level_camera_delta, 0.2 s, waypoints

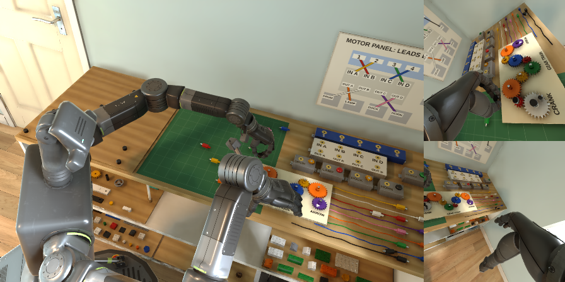R 176 734 478, 0 100 0, 96 0 26, 96, tips 15 -12 123, 21 106 124, 4 106 125, -13 107 122, -28 104 102. L 223 961 867, -1 100 0, -100 -1 0, 11, tips 15 -32 124, 23 -58 125, 6 -59 125, -10 -43 56, -22 -42 50. Base. Camera 1058, 3 72 69, 100 -4 0

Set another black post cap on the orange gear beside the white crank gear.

R500500500 L529506475500500499489t501494498i499503499m500503499r500500500l500500500 B500500500
